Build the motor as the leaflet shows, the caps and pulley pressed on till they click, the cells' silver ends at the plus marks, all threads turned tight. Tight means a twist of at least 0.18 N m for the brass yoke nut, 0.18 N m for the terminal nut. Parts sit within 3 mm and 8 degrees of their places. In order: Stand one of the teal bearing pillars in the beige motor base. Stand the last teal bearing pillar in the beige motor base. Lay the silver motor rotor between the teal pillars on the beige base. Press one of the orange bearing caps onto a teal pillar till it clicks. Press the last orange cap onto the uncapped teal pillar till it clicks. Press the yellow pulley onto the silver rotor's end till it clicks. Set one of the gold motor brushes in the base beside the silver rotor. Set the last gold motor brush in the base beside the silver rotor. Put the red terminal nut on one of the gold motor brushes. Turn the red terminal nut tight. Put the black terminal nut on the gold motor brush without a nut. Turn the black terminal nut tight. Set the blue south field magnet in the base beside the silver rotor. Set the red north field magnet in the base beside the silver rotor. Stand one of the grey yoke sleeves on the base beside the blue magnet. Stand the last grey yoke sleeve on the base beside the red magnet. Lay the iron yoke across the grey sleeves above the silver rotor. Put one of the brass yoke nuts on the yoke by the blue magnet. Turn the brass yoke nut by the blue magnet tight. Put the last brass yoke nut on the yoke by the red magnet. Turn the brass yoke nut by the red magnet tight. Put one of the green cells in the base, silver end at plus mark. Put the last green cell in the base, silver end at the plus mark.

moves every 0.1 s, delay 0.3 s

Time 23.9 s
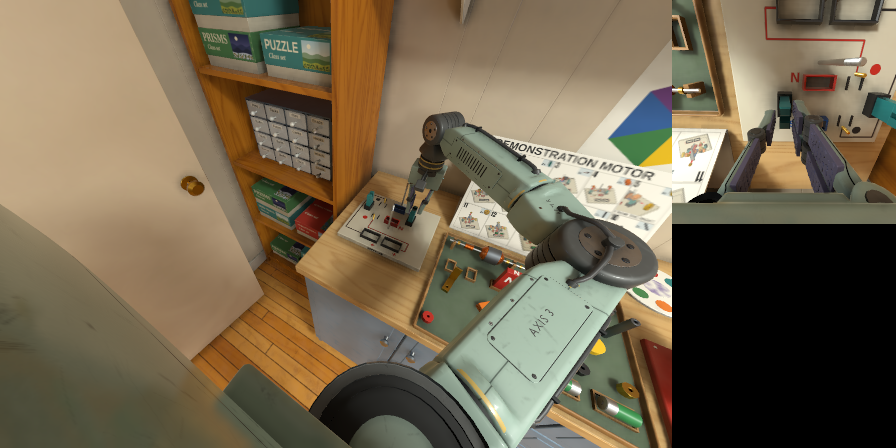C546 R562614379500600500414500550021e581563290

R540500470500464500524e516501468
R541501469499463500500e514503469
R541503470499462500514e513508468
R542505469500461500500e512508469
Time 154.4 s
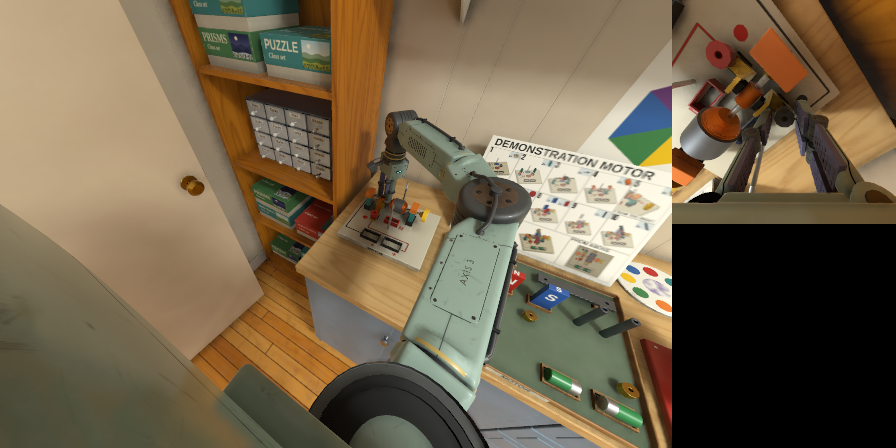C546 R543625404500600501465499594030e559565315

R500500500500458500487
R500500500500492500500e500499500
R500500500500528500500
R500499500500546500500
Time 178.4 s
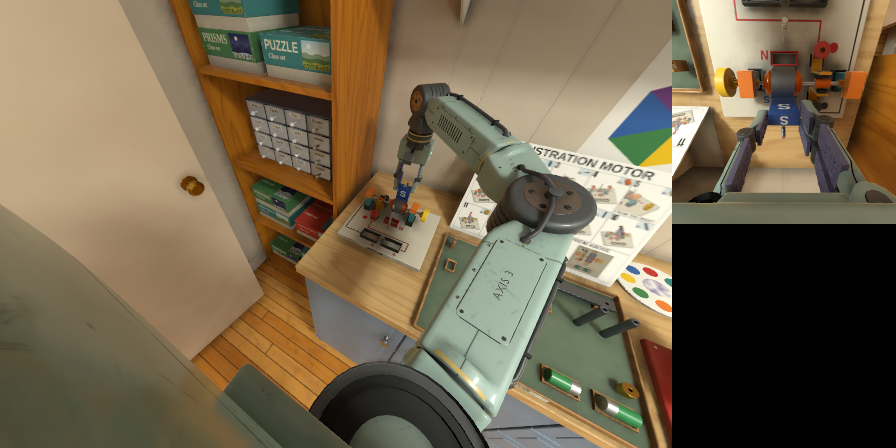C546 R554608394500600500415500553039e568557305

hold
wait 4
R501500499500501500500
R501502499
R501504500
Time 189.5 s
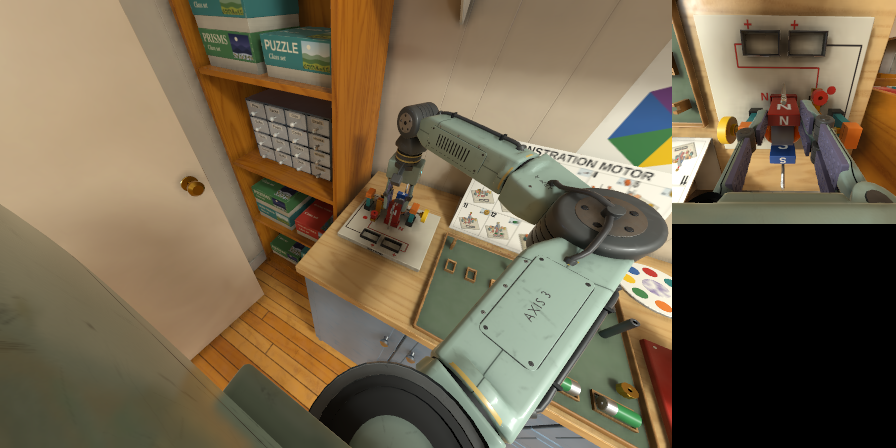C546 R545614379500600499415500553039e576555294

hold
hold
R500500500500500500510
R500500500500500500508
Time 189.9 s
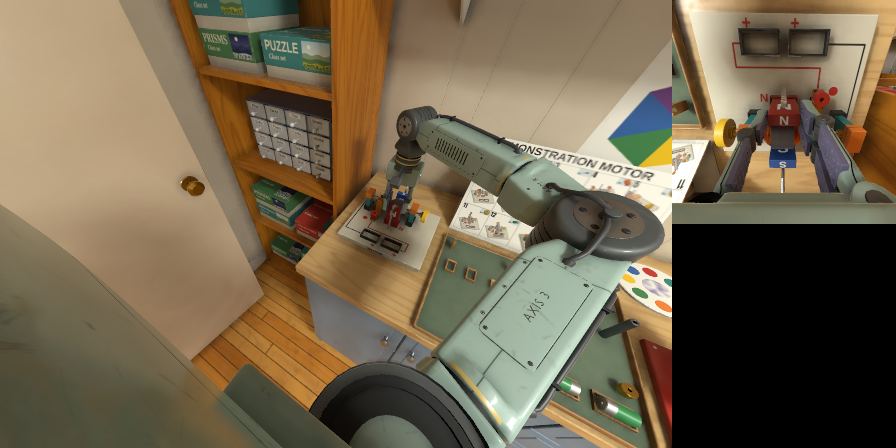C546 R545615379500600499415500553039e577556294

hold
hold
hold
hold
R500494500
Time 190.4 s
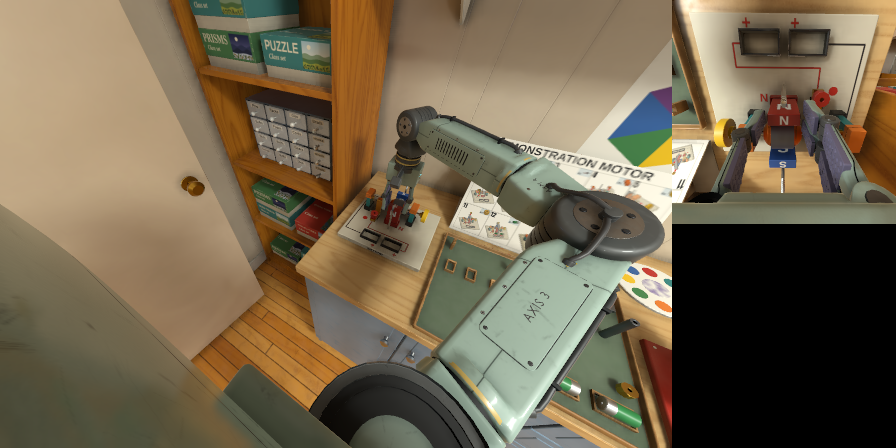C546 R545615379500600499415500553047e577556294

R501485499
R503473497e498485495
R508467493e500482490
R520474484500501500500e508487480
R533488474500502500496e517494469
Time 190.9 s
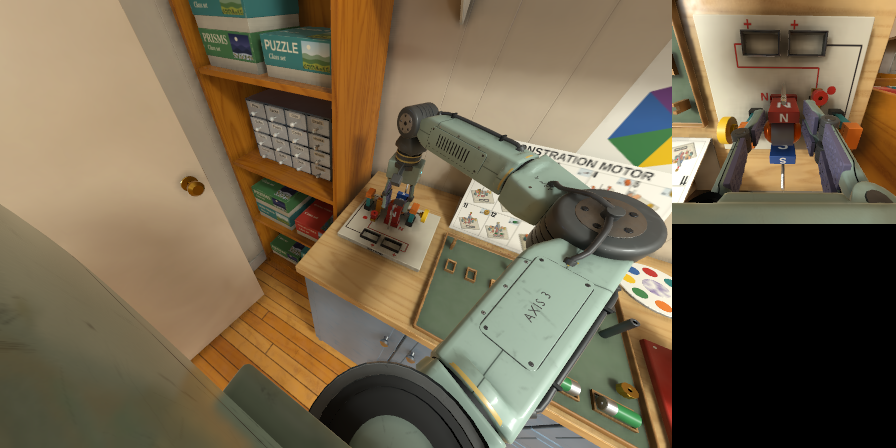C546 R545611378500600499415500553047e576553293

R542497466500503500500e522498460
R546499463500503500493e522500456
R547500461499503500500e519501456
R547501461499503500497e516502456
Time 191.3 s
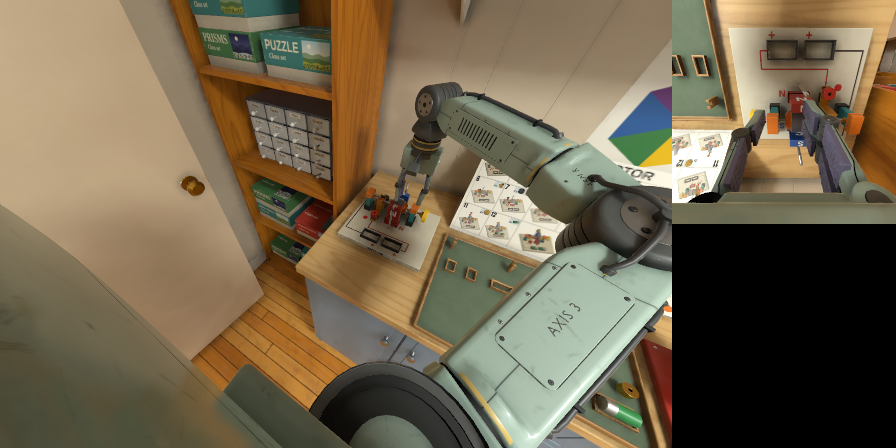C546 R558601367500600500417500555043e582549281

R548501461499503500500e513502456
R549500461500503500496e510503457
R547500462500503500500e507503460
R548500461499503500497e505504461
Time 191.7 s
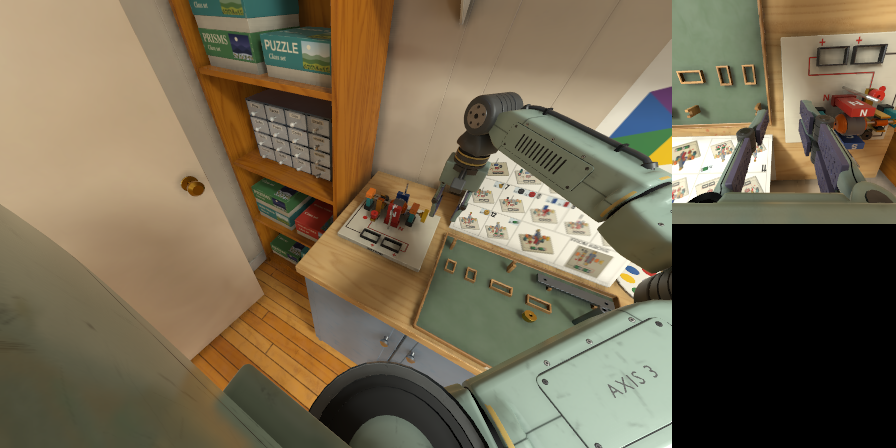C546 R576602352500600500419500558037e589550260

R548500461499503500500e503503464
R547501461499503500500e502504467
R548504460499503500500e501506468
R548507461500503500500e500507471
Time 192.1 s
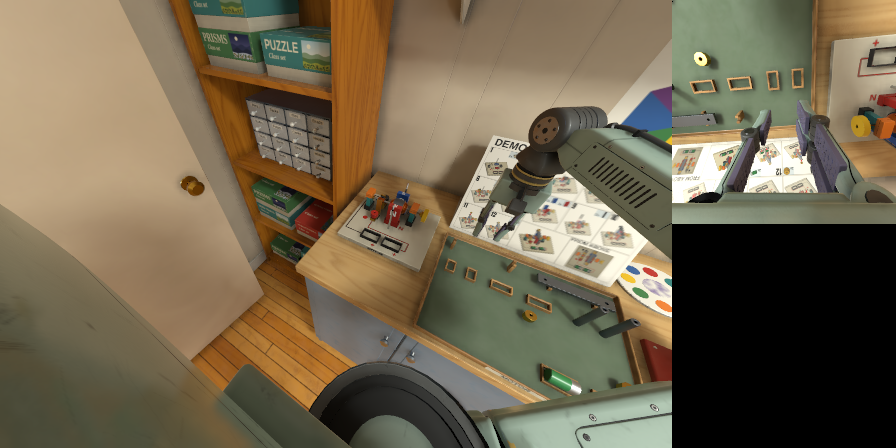C546 R596601335499600500421499562031e591551243

R549510461500504499500e500510474
R548513461500503499500e500511477
R547515462500503499500e499510479
R544515464500503500500e499509484
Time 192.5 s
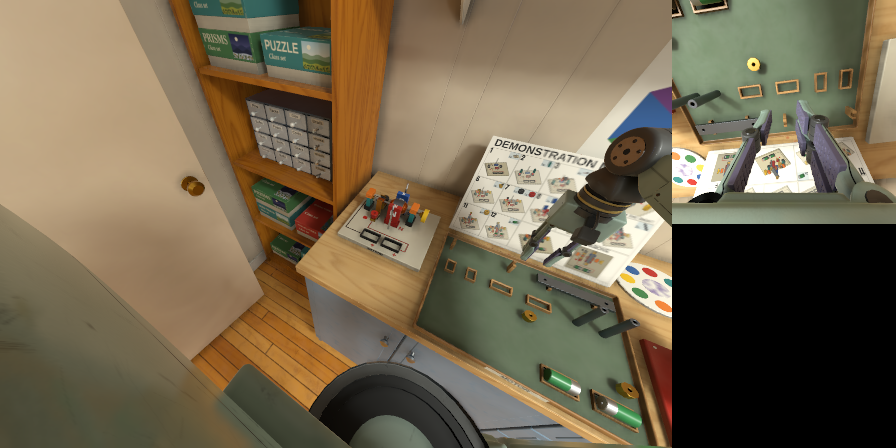C546 R617603317499600500424499565031e592555230

R536512470e500507490
R525509480499501499500
R513505490499501499500
R505503496
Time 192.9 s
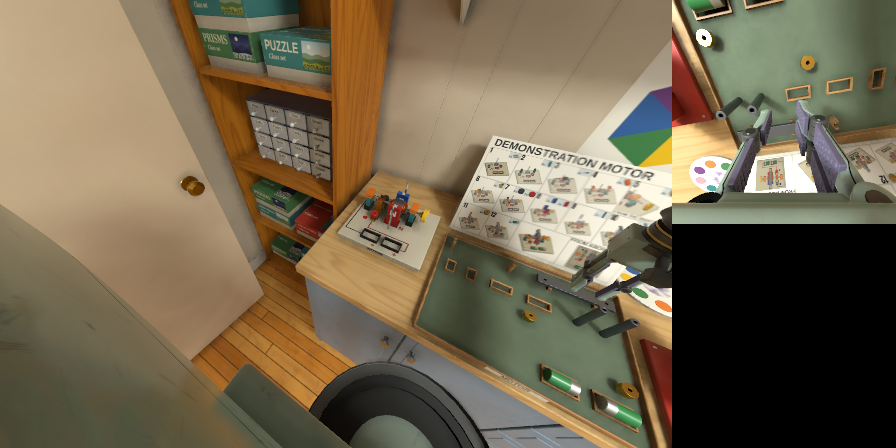C546 R637610301499600500427499569031e591559223

hold
hold
R500500501
hold
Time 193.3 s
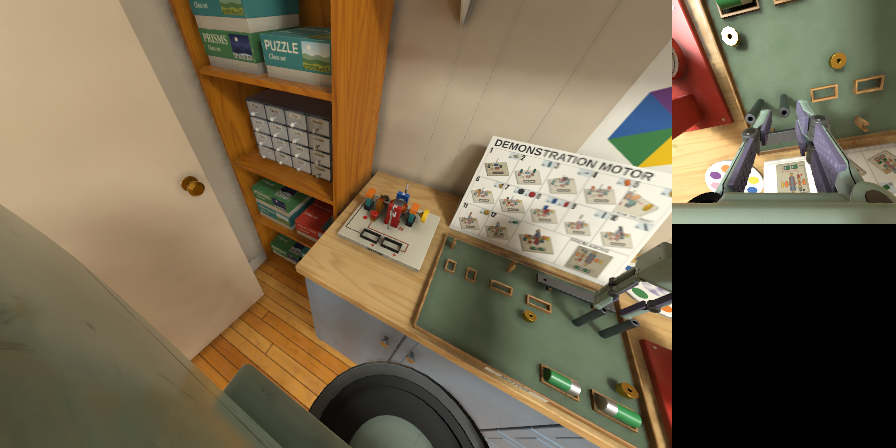C546 R642612296499600500428500569031e591560223

hold
hold
R500502500
R500504500
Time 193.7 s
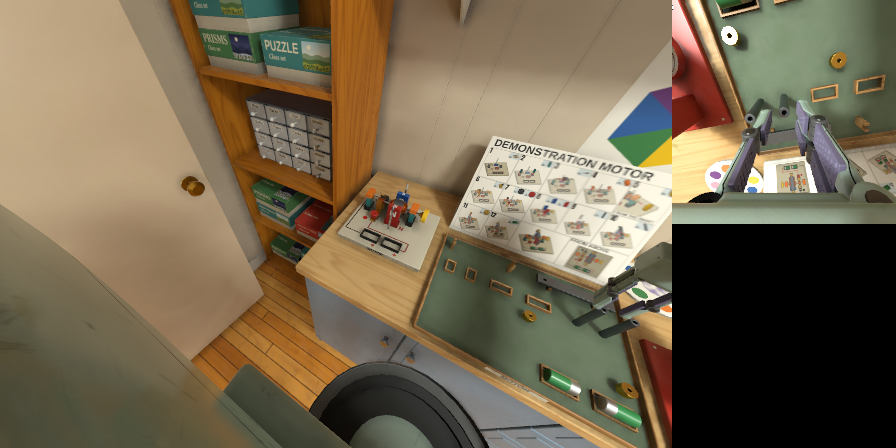C546 R642612297499600500428500569031e591560223

R500509500
R500513501
R500516501
R500516501
R500513500
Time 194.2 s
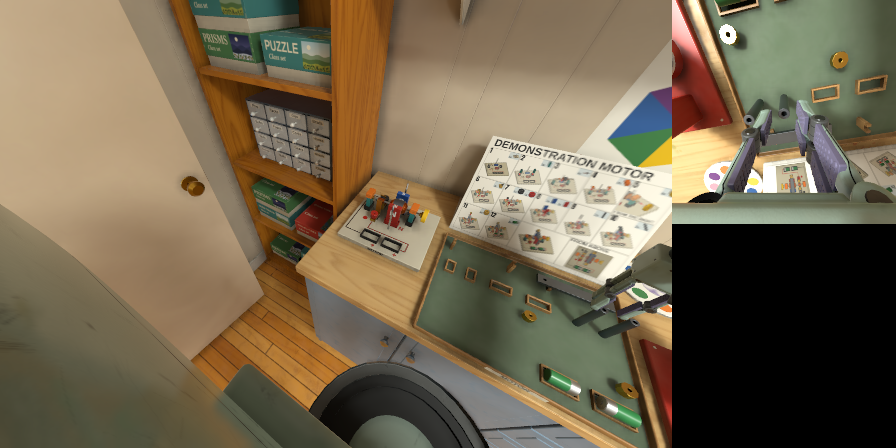C546 R642616297499600500428500569031e592562223

R500509500
hold
R500501500
R500500500500500500476
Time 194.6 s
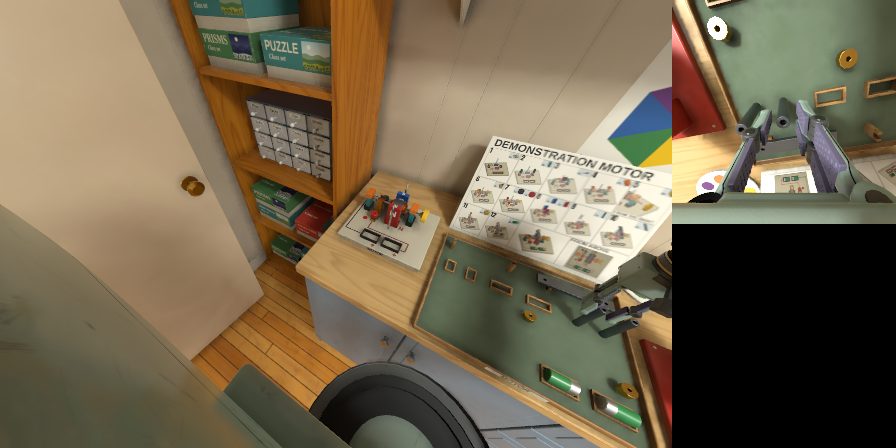C546 R642621297499600500428500569031e592565222

hold
hold
hold
hold
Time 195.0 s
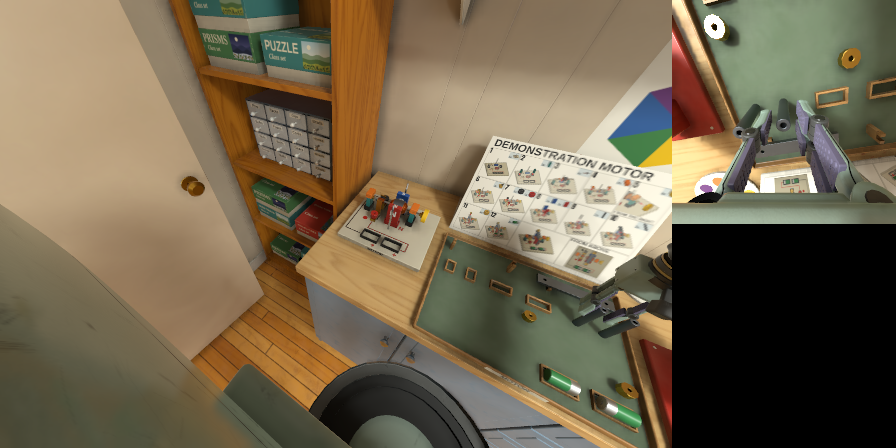C546 R642622297499600500428500569027e592566222

hold
hold
hold
hold
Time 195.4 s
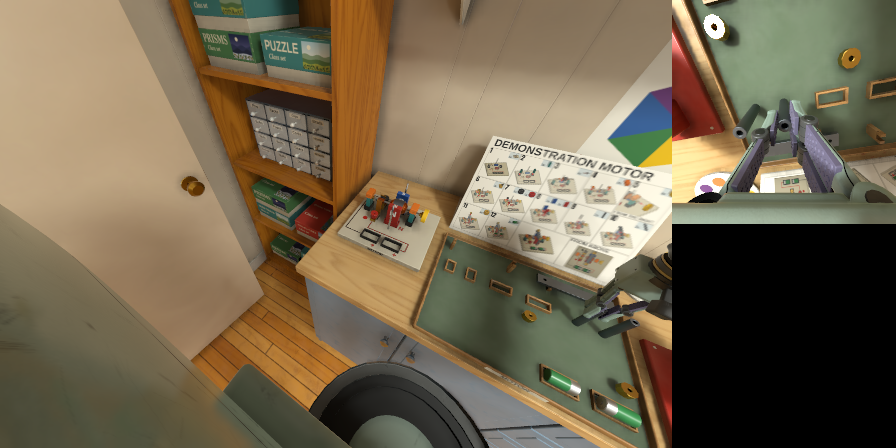C546 R642622297499600500428500569014e592566222

hold
R500493500e499493501
R500485500
R499472500
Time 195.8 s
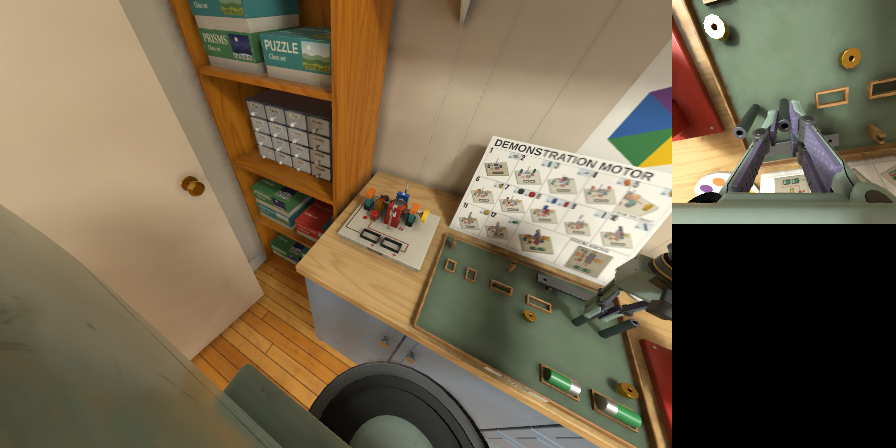C546 R642622297499600500428500569013e592566222

R498462502
R491456511e497478510
R483455521500501500500e497475516
R473459532500502500500e497476521
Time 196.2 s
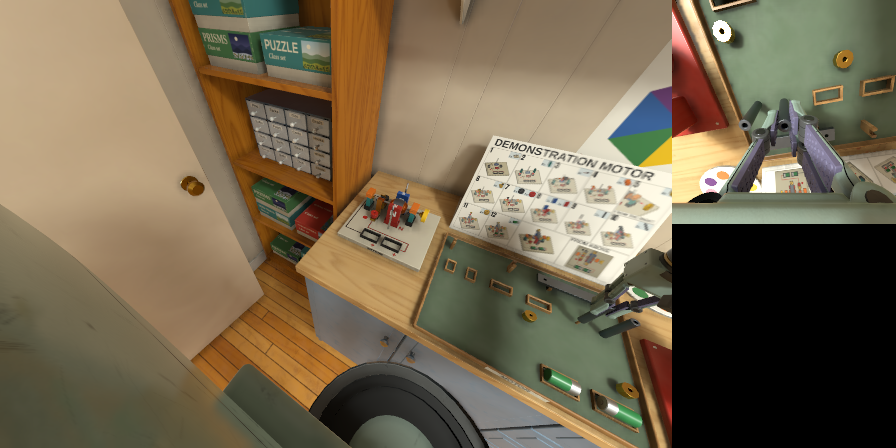C546 R642613297499600500428500569013e591560223

R466464541500502500500e497479527
R462477545e498485529
R461490546500502500500e499492530
R462497546e499495531
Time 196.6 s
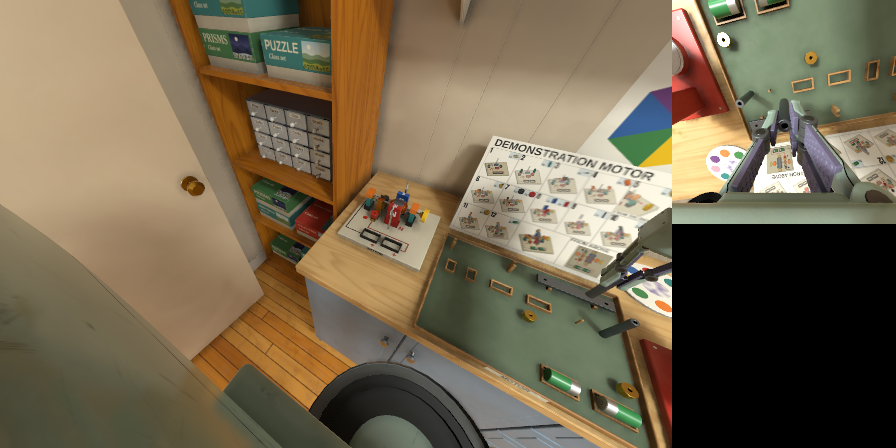C546 R631592311500600500430500571013e590549232

R461499547500502501500e498496534
R460500547e497497536
R461500546501502500500e495497536
R461500546501502500500e493498538
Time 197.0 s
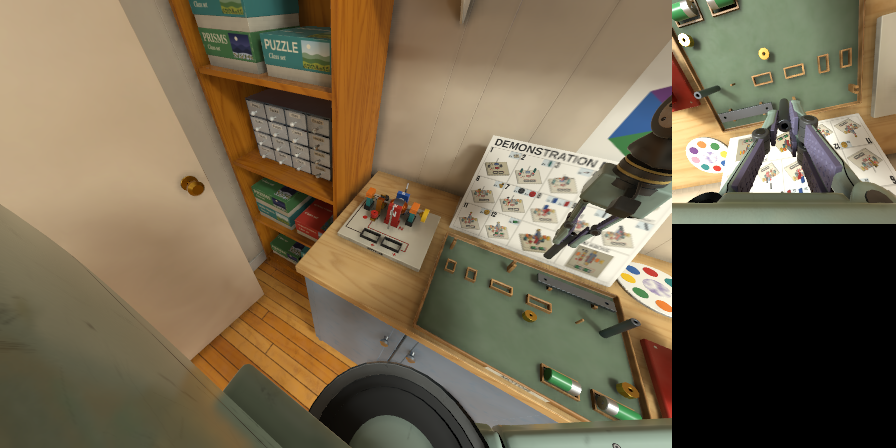C546 R614589331499600499431500573013e590546247

R461499546501502500500e491499541
R461500546e488499543
R461500547500502500500e484499544
R461500546e481500545
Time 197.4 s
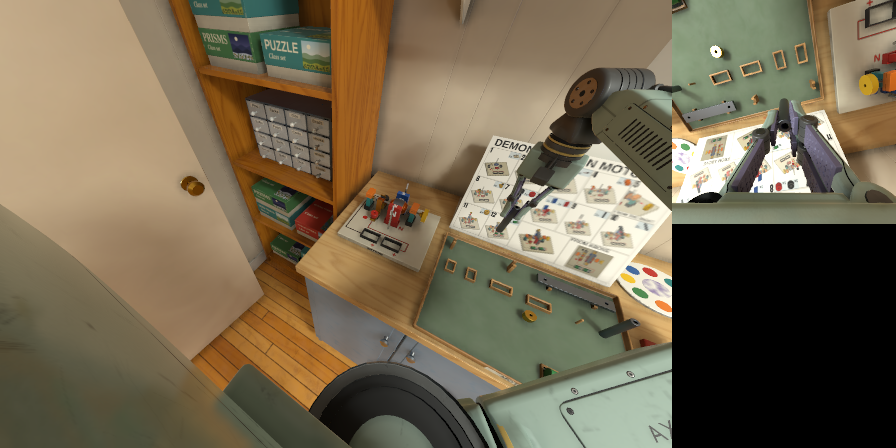C546 R597590352499600500434500575013e587545264

R460499547501502500500e478501546
R461500547e474502545
R461500547501502500500e470503546
R462500546e466504545
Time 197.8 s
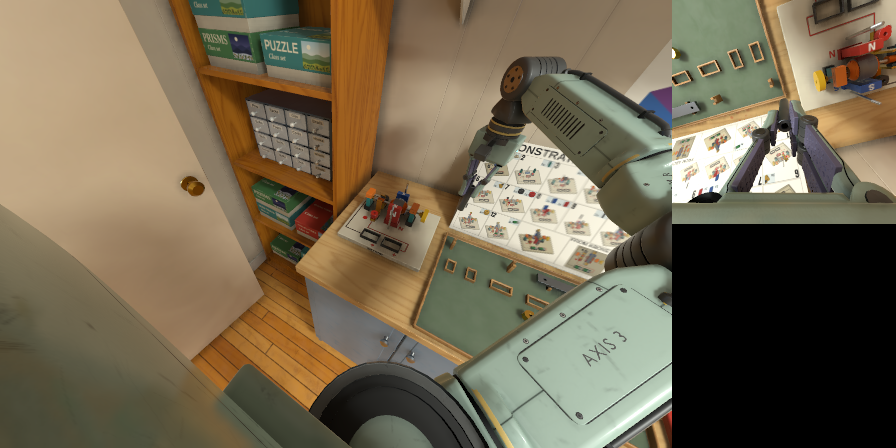C546 R580590373499600499436500577013e579545284

R464500542501501499500e464505542
R471500534501501499500e467505534
R481501523e476504523
R490501513501501500500
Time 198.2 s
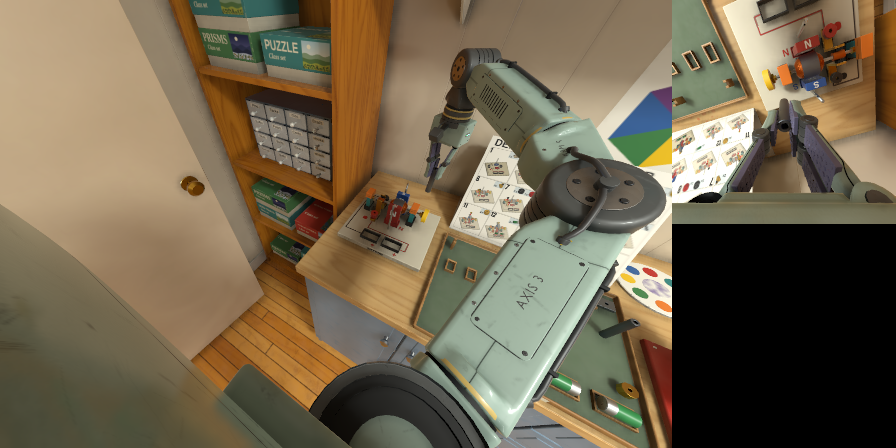C546 R563590393499600499437500578013e564547305

R497502504
hold
R500500500
hold
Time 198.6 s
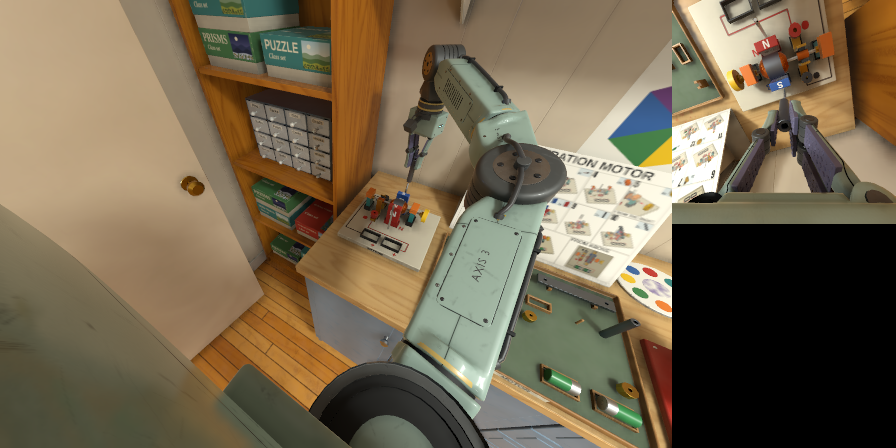C546 R558590400500600500439500579013e557549311

hold
hold
hold
hold
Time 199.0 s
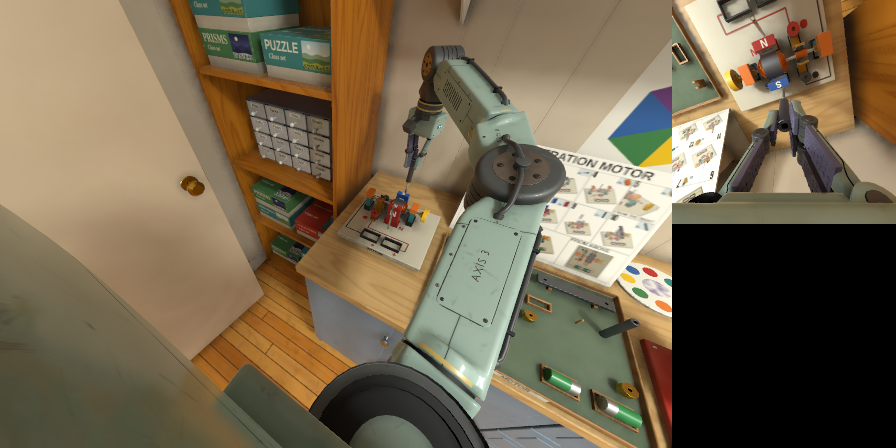C546 R558590400500600500438500579013e557549311

R501501500
R502502499
R501502499
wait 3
R501500500
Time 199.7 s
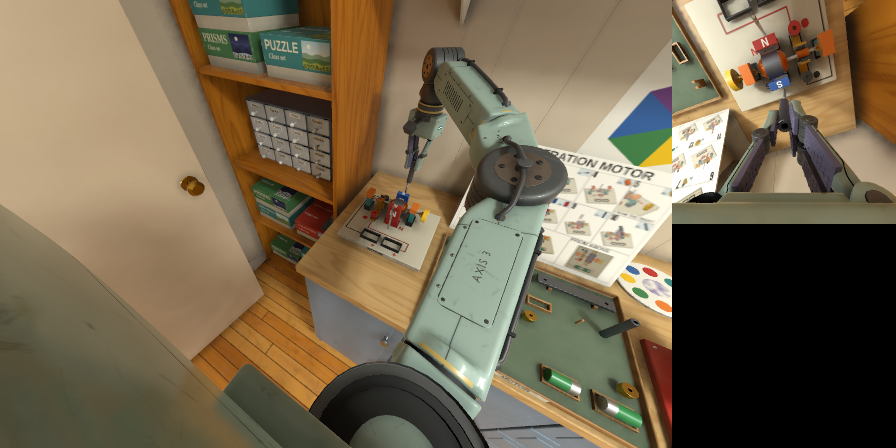C546 R558591399500600500438500579013e558549311

R500501500
R500503500
R500504500
R500504500
R500504500
R500504500
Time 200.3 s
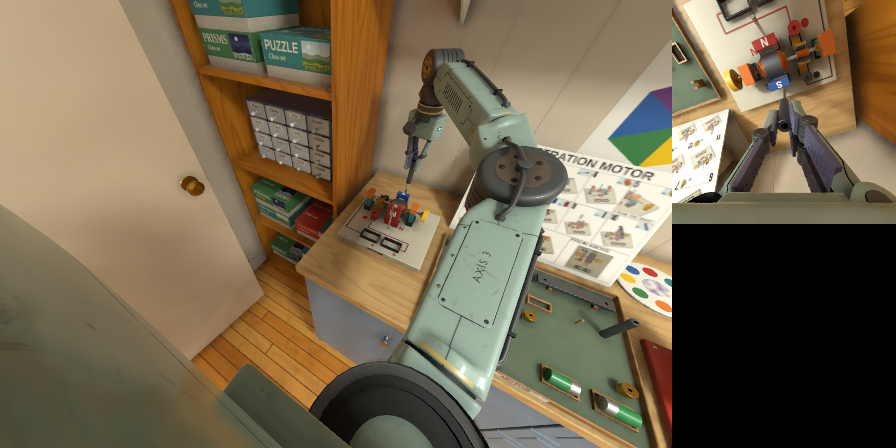C546 R559592399500600500438500579013e558550311

R500504500
hold
R500501500
hold
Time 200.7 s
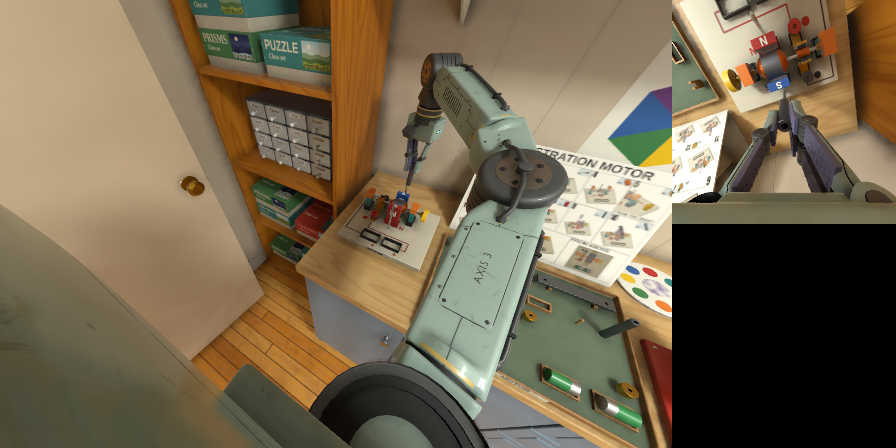C546 R559594400500600500438500579013e559551311

hold
R500504500
R500510500
R500517500
R500523499
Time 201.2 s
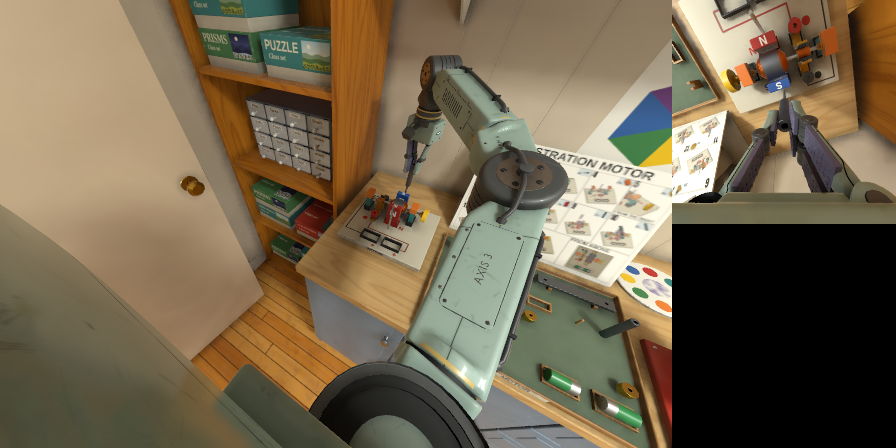C546 R559595400500600500438500579013e559551311

R500532499e508511499
R500544500e508516500
R501543501e507517500
R500526499e505512500
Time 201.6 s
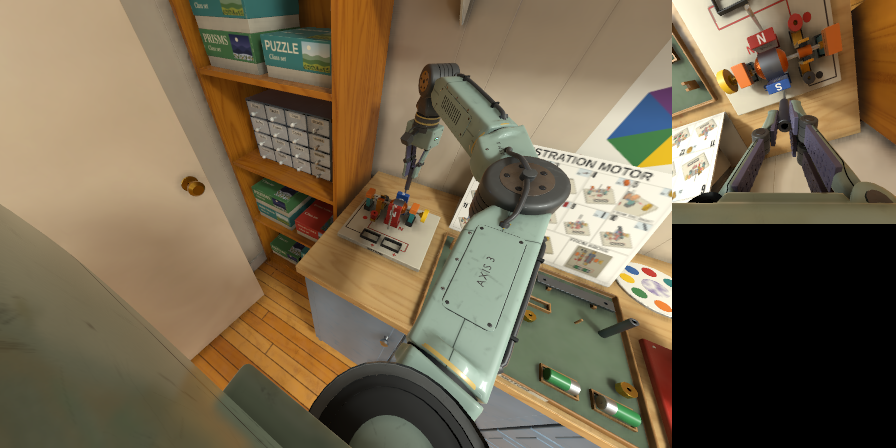C546 R559601400500600502438499579013e563554310

R500517499e504507500
R500513500
R500507499
R500501499
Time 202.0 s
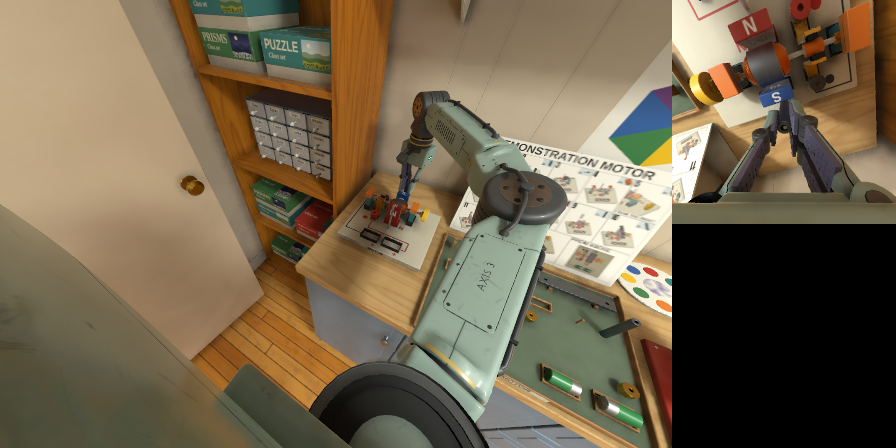C546 R558615400500600501438499579013e565559309

hold
hold
R500499500499500500510
R500499500499500500507
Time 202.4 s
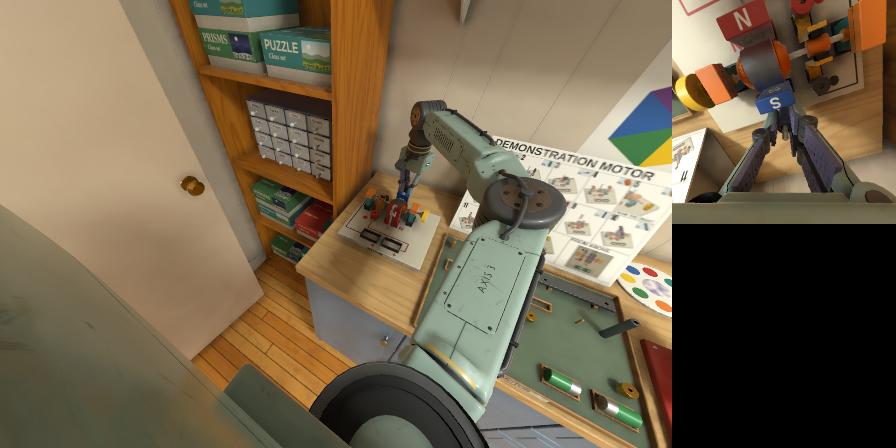C546 R558618399500600500438500579013e565560309

R500500500500500500500
hold
hold
hold
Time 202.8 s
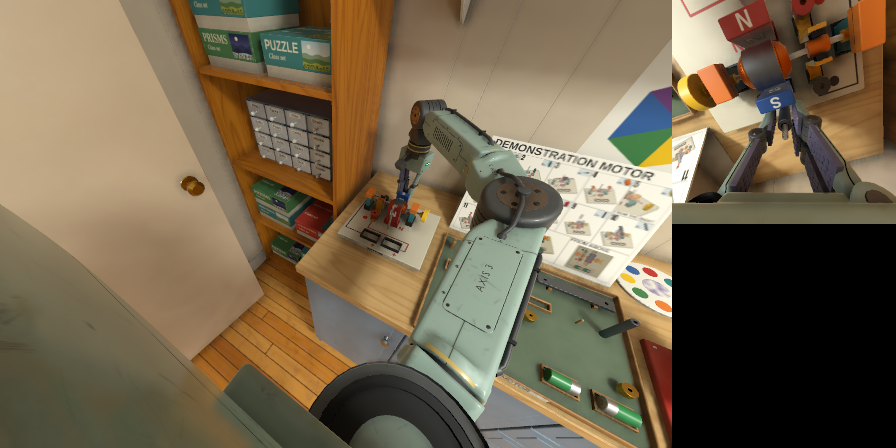C546 R558617399500600500438500579020e564560310

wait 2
R500493500
R501483499
R502470498
R505463494
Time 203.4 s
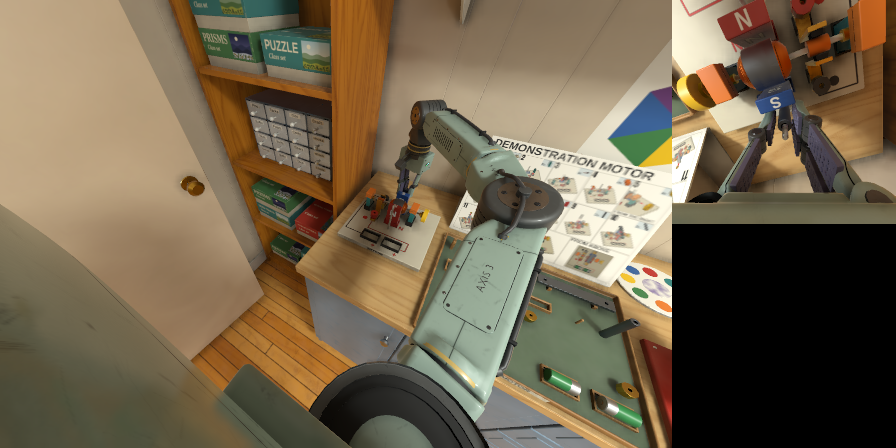C546 R558616399500600500438500579020e564560309

R514469483500499500500e510482484
R526484471500498500503e524486472
R536493461500498500500e533491461
R540498455500497501500e535495455
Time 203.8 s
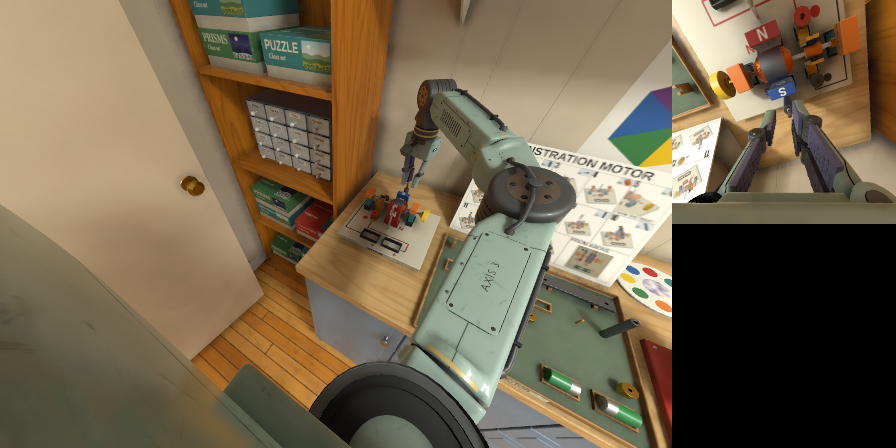C546 R561603396500600500438500578020e566554306

R542500452e532497453
R543500452499497500503e527498453
R543501452499497500500e523499454
R543501452499497500500e519499454
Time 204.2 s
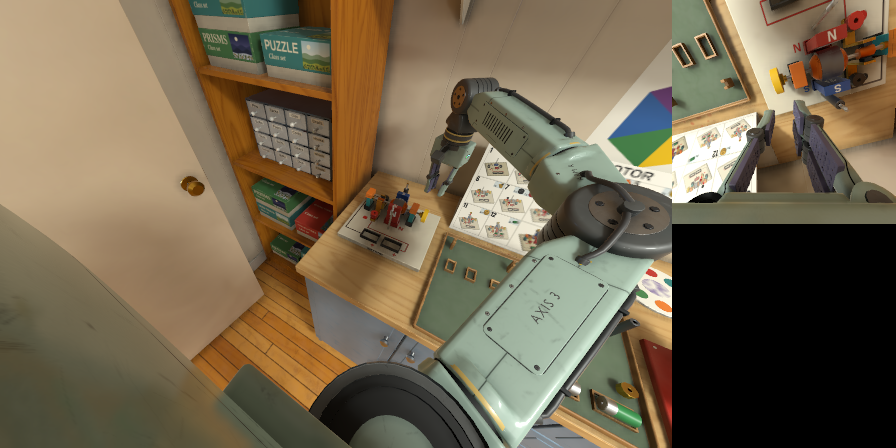C546 R578601377500600501435499576023e580551287

R542500453499497500500e516502456
R541500453499498500504e512500457
R542501453499498501500e509501458
R543500453500497500500e508504460
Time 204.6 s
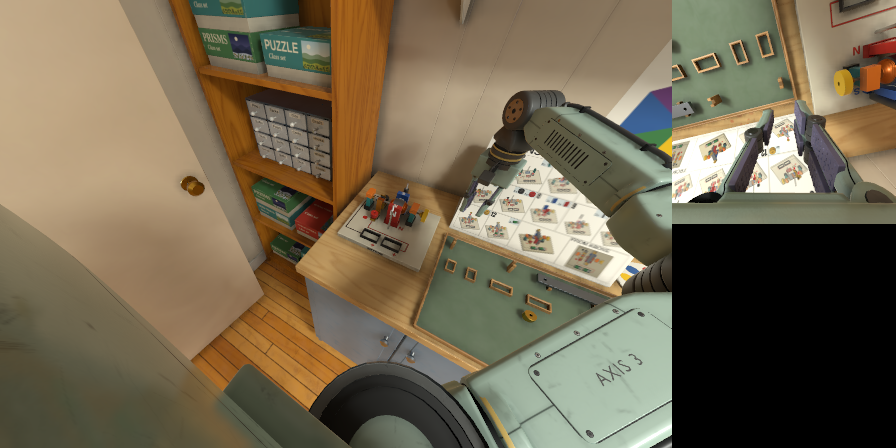C546 R596601356500600500432500573026e588551266

R543500453500497500500e505502461
R541501453499498500500
R542503452499498500500
R543506452500497500500e502508469
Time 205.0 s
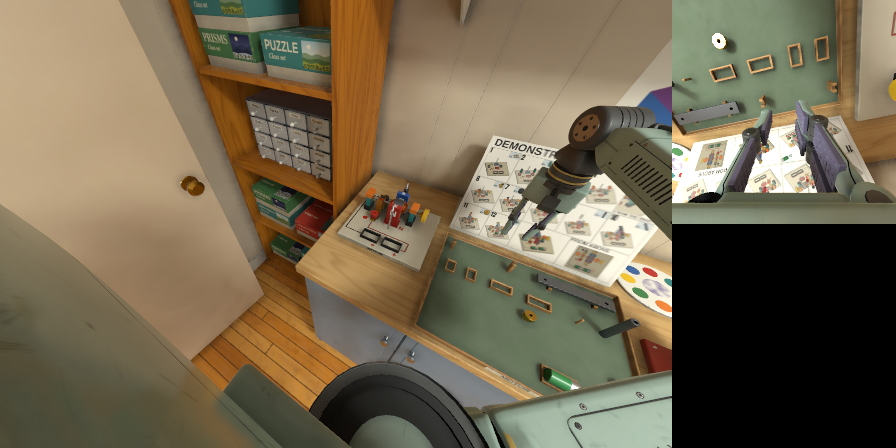C546 R614601335500600501429499570030e591551248

R542509453500497500500e500506472
R543513452499498499500e499508473
R542515454499498499500e499510477
R540516455500497500500e500509482
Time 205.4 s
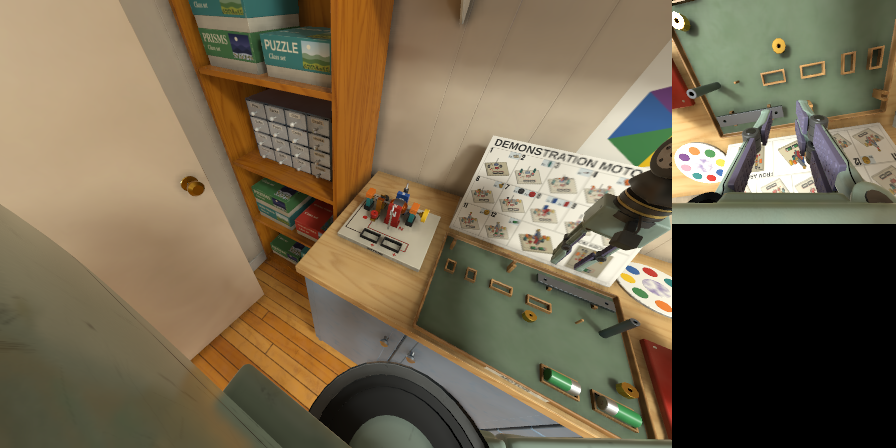C546 R635604310499600500426499567030e592554233

R532513464
R524510473
R512506486499499499500
R505503495
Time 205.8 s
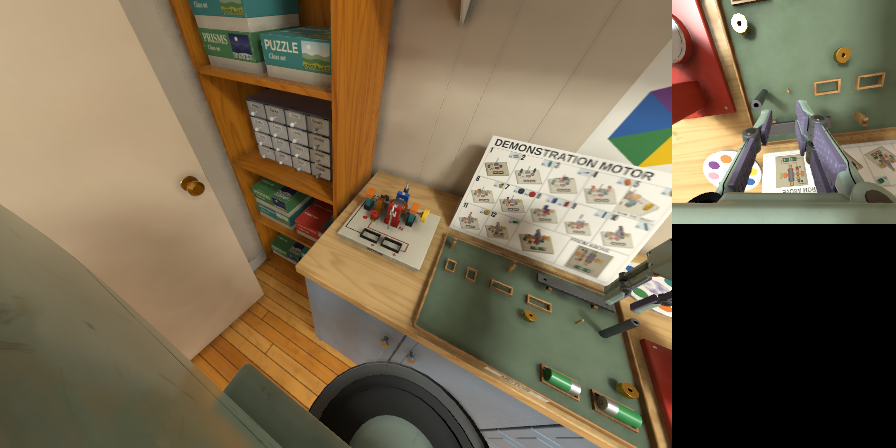C546 R649610294499600501424499565030e592559225

hold
hold
hold
hold
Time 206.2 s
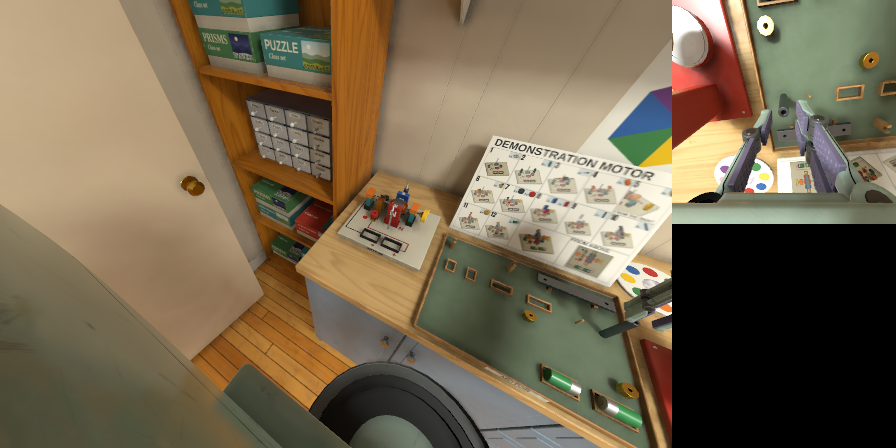C546 R652612290500600500423500564030e592560224

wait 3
R500502500
R500505500
R500509500
R500513499
R500516499
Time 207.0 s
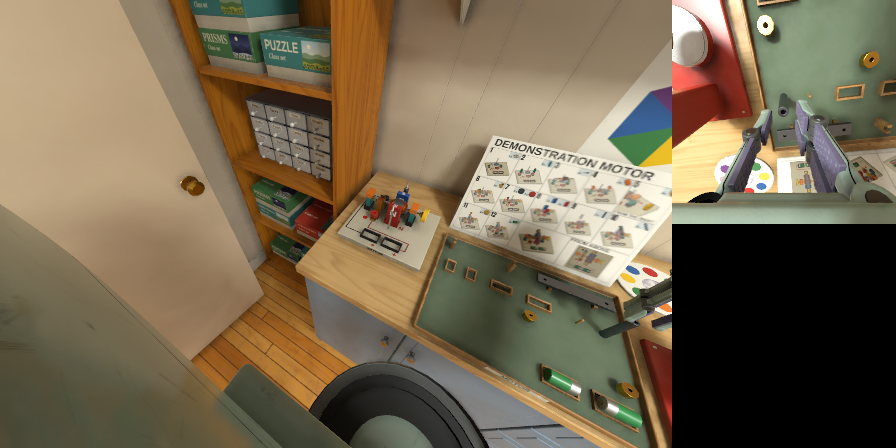C546 R652612290500600500423500564030e592560224

R500516500
R500513500
R500509500
hold
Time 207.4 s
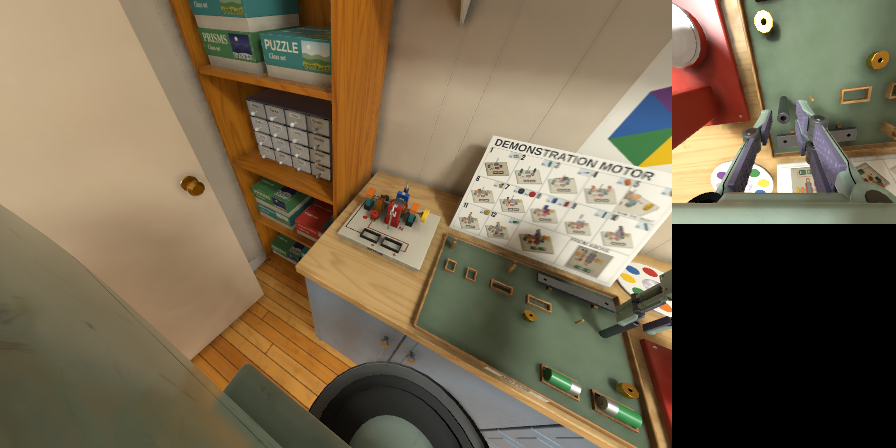C546 R652618290500600500423500564030e592564223

hold
R500500500500500500477
hold
hold
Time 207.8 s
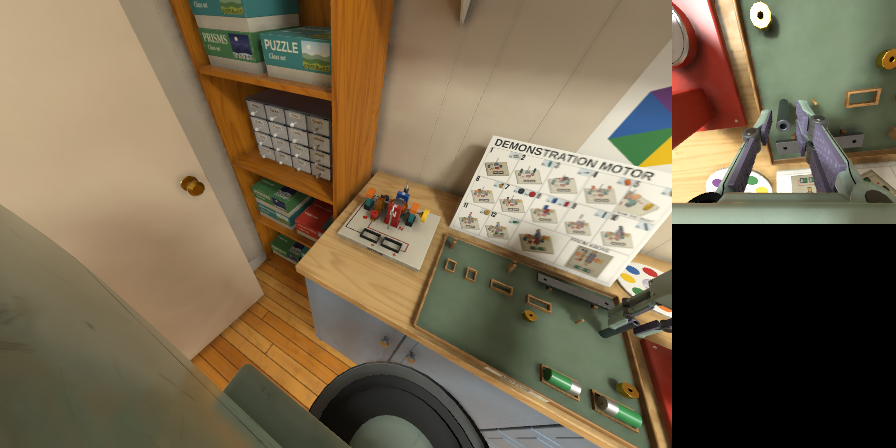C546 R652621290500600500423500564030e592565223

hold
hold
hold
hold
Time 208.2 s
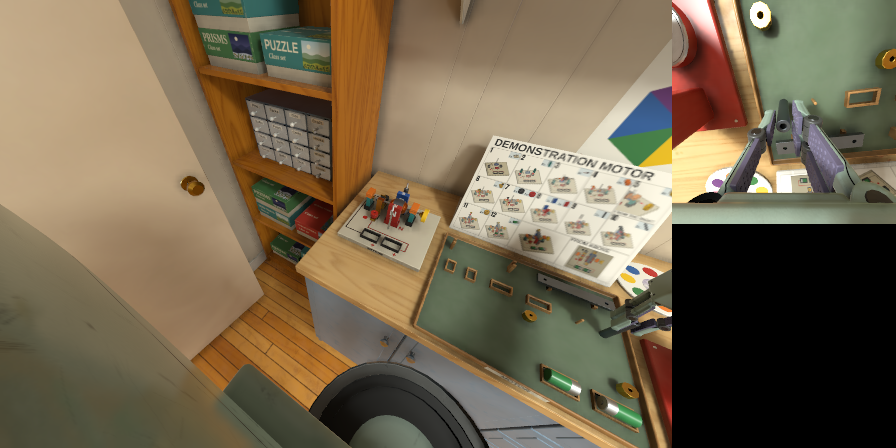C546 R652622290500600500423500564014e592565223

hold
hold
hold
R500492500e499492501
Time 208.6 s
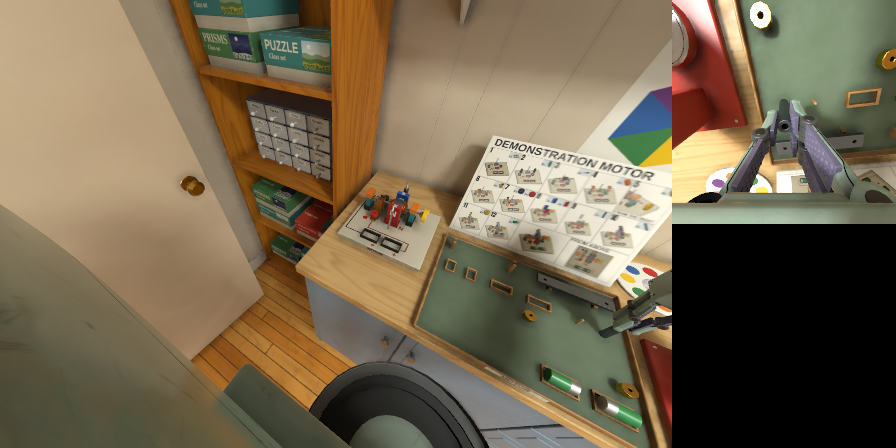C546 R652622290500600500423500564014e592565223

R500483500
R499471500
R497460502
R487455510500498500500e496477506
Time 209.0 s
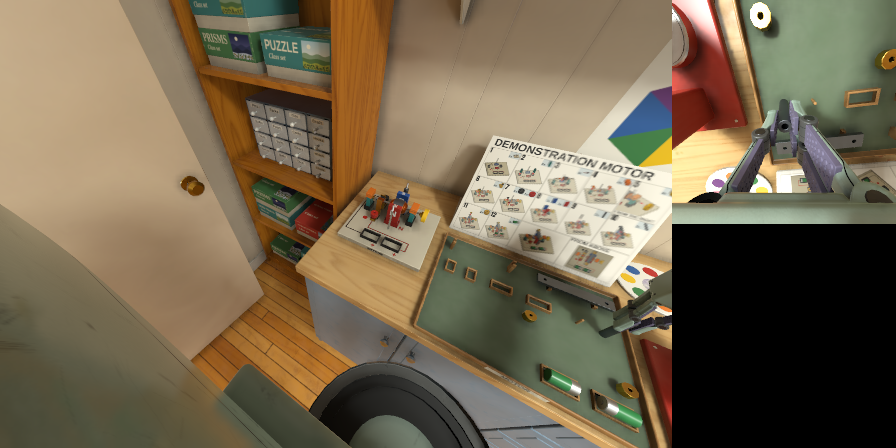C546 R652618290500600500423500564013e592563223

R475456518500497500500e495475506
R463458527500495500500e495476508
R454464533500494501500e495479510
R449478537500494501500e497485511
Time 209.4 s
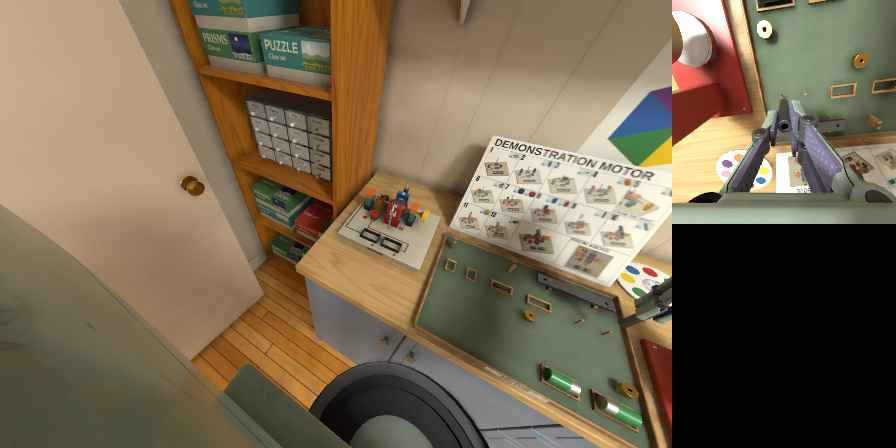C546 R647600294500600500422500562013e590554225

R448491537500494501500e499492512
R449499536500494501500e500496514
R449500537500494501500e501497518
R449500536500493500500e501496522
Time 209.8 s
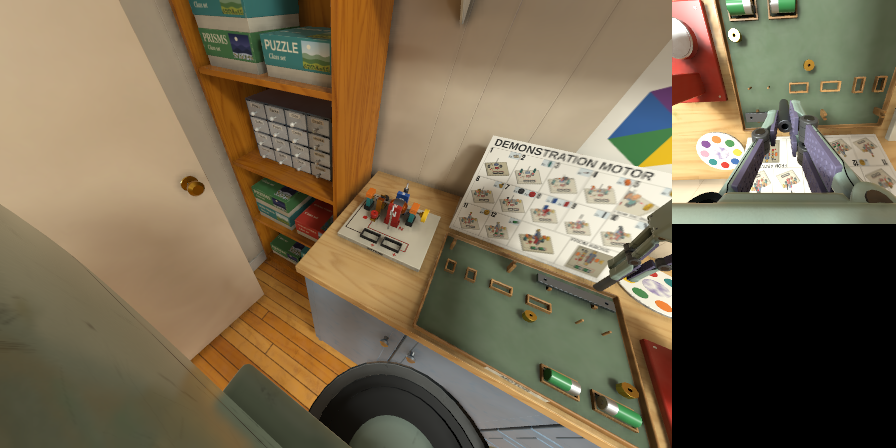C546 R626590310500600500416500555013e589547230

R449500537500493500500e500495524
R449500537501494501500e499495528
R449500537501494501500e498495531
R450500536500494500500e496496534
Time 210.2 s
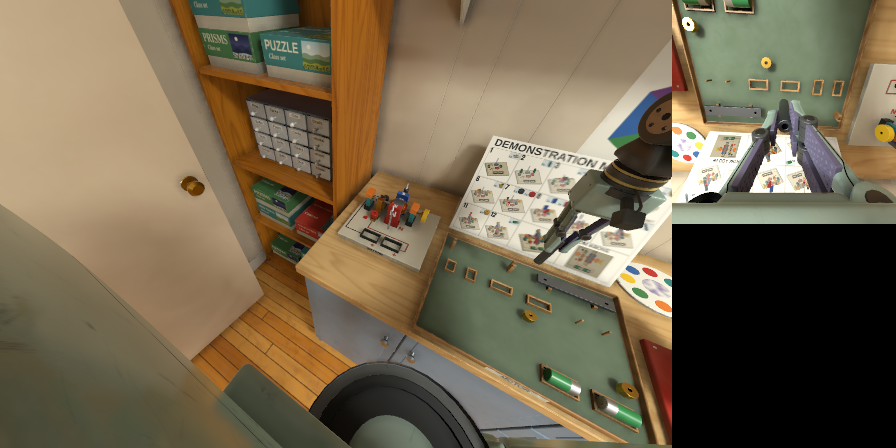C546 R604590326500600499411501546013e589545239

R448500537500493500500e494496538
R448500537500493501500e492496539
R450499536501494501500e490496540
R450499536501494500500e488498541
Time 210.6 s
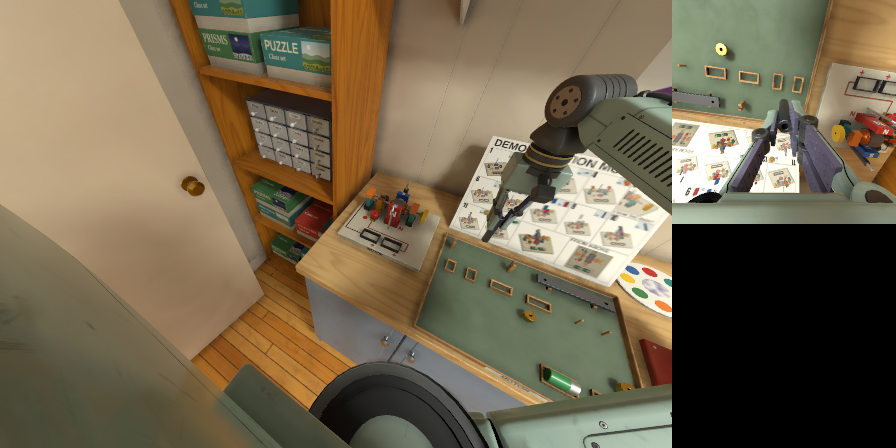C546 R584590341500600499408501539013e588542254

R450500536500494500500e485498543
R450500536500494500500e482498543
R453500534501494500500e480500541
R461500528501495500500e482501533
